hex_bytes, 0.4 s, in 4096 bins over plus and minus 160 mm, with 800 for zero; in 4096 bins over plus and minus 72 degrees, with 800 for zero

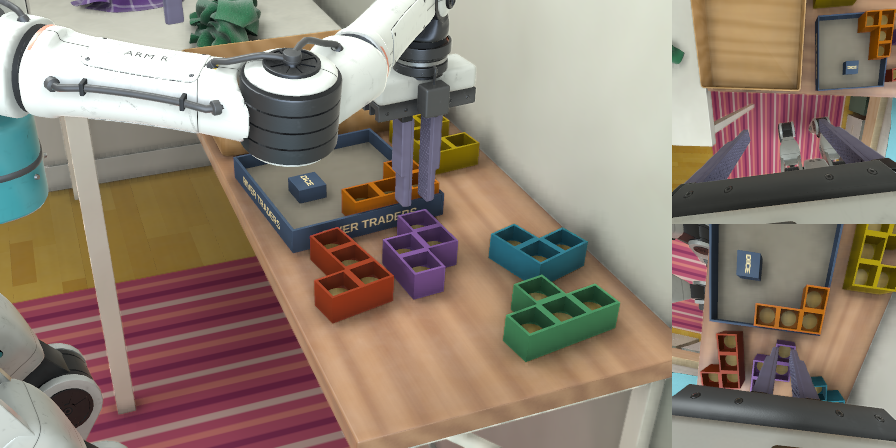R 96 564 980, 1 100 0, 91 -1 41, 21. L -254 399 1234, 0 100 0, 49 0 -87, 128. Camera 637, 0 53 85, 100 1 0

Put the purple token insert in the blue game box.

5B973B83B803802805D648007FF800800800800000
